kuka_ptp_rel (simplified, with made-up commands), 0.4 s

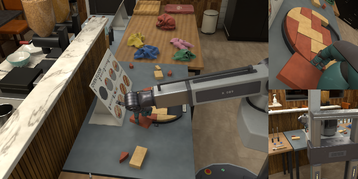R joints -21 78 122 -31 -97 121, 600 99 873, 1 1 -100, -16 -99 -1, 49, tips 15 14 122, 24 78 123, 6 78 123, -8 28 64, -17 31 56. Torso joints 700. Base. Camera 277 969 1745, 31 -75 -59, -93 -37 -2

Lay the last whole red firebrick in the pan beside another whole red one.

PTP_REL {A1 10.19, A2 -0.68, A3 -28.9, A4 8.84, A5 -8.81, A6 19.24}
GRIP(34.9)
